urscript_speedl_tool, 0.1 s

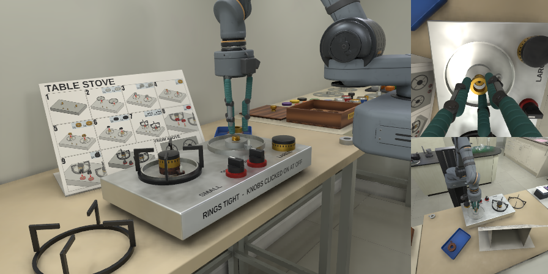R 70 230 907, 0 100 0, 100 0 0, 31. Camera 356, -1 27 96, 100 5 0

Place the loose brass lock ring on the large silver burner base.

speedl(in_tool([-0.001, 0.000, 0.034, 0.00, 0.00, 0.00]), a=5)
rq_move(254)
